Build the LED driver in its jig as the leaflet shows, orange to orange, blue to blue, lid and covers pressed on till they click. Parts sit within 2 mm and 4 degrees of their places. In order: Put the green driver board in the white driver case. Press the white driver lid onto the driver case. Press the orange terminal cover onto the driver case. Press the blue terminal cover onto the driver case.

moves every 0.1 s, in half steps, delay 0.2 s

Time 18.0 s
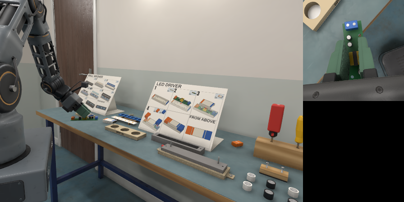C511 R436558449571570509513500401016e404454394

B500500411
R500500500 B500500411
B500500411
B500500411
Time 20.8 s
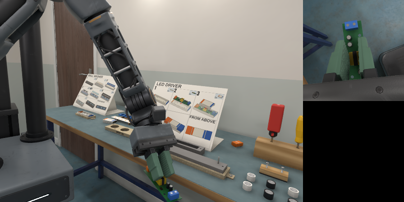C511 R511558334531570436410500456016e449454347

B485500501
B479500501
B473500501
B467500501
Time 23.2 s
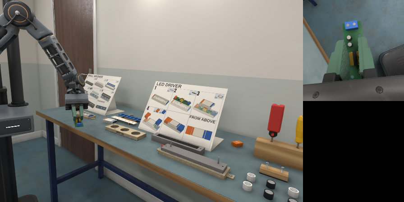C511 R420558439532570436410500456016e358454452

B444500501
B448500500
B453500500
B458500500
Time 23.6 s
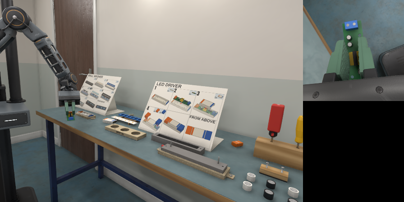C511 R404558457532570436410500456016e342454470

B464500500
B470500500
B476500500
B482500500
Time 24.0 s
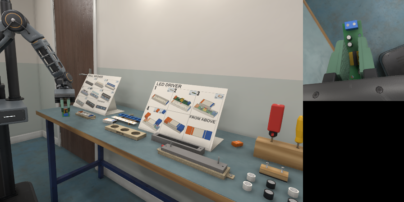C511 R393558469532570436410500456016e331454482

B489500500
B495500501
B499500507
B500500520
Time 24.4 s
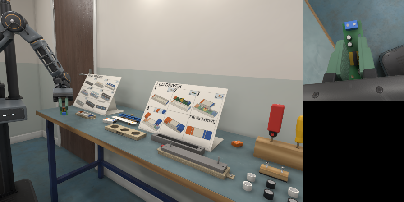C511 R390558473532570436410500456016e328454486

R499500502 B500500536
B500500551
B501500562
R499500502 B501500569
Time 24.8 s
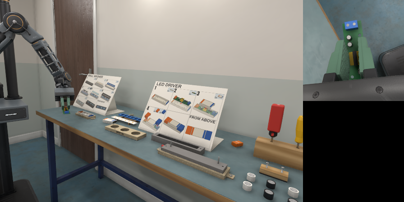C511 R390558482536570438414500449016e327454489

B500500573
B500500574
R500498500 B500500571
B500500565
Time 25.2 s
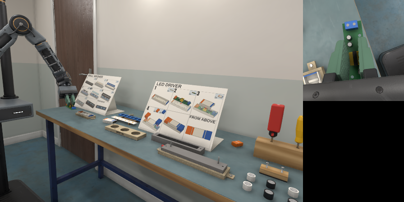C511 R386558509550570448428500431016e323454502

B500500555
B500500543
R501500499 B500500528
B500500512
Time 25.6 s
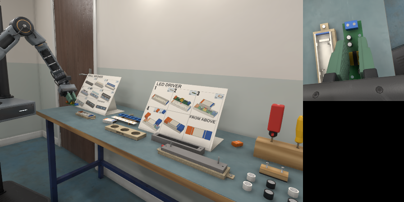C511 R379558527558570457440500420016e318454510

R502500496
hold
R500500500
hold
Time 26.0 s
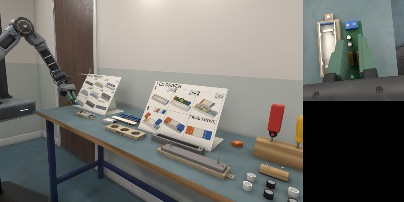C511 R378558529558570459442500418016e317454511

hold
hold
E506502
E528508
E560518
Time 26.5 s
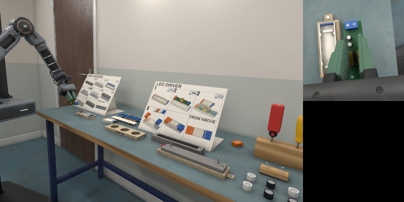C511 R378558529558570458442500419016e317454511

E594528
E619536
E630540
E625538
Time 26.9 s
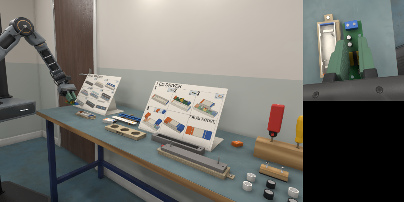C511 R378558529558570458442500419016e317454511

E604531
E569521
hold
hold
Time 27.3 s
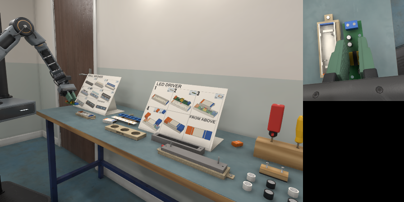C511 R378558529558570458442500419016e317454511

hold
hold
hold
hold
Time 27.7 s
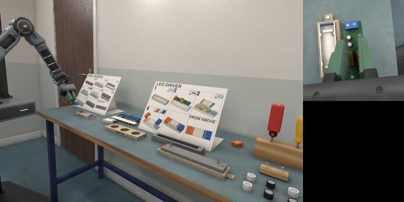C511 R378558529558570458442500419016e317454511

R524514503500502500500
R547530507500504500500
R553536508500506500500
R541528507500504500500
R522514504
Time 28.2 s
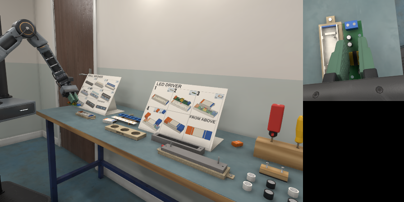C511 R385562530557570457440500420016e323460514

R508504501
hold
hold
R519514528500502500500
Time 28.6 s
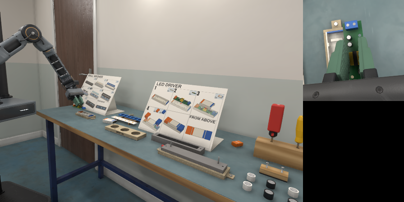C511 R389565531557570456439500421016e325462515

R534526552
R533532550
R521528531
R511526513
